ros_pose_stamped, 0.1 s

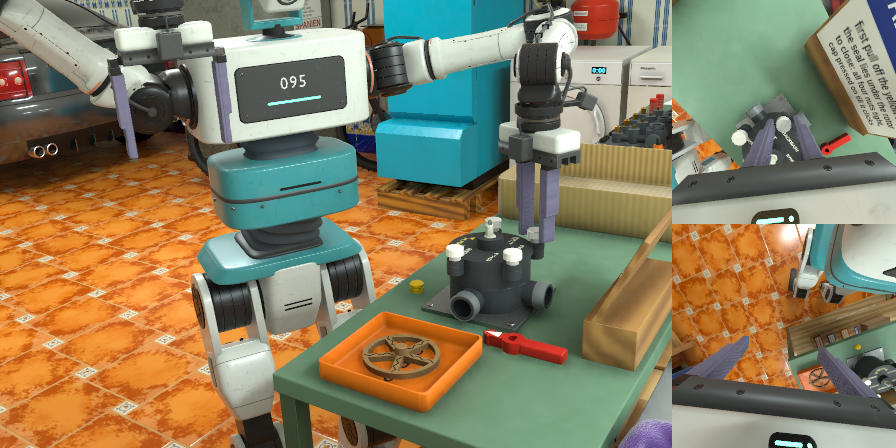R 290 -234 308, 0 0 -100, 0 100 0, 128. L 478 267 118, 0 0 -100, 100 7 0, 35. Camera 1325 -416 528, -87 35 -34, 40 91 -7
right_pose: {position: {x: 0.2899, y: -0.2344, z: 0.3080}, orientation: {x: 0.000, y: 1.000, z: 0.001, w: 0.000}}
right_gripper: {position: 0.1280}
left_pose: {position: {x: 0.4779, y: 0.2672, z: 0.1183}, orientation: {x: 0.683, y: 0.730, z: 0.002, w: 0.001}}
left_gripper: {position: 0.0353}

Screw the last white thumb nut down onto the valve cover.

right_pose: {position: {x: 0.2898, y: -0.2345, z: 0.3079}, orientation: {x: 0.001, y: 1.000, z: 0.001, w: 0.000}}
left_pose: {position: {x: 0.4777, y: 0.2672, z: 0.1176}, orientation: {x: 0.494, y: 0.870, z: 0.002, w: 0.001}}
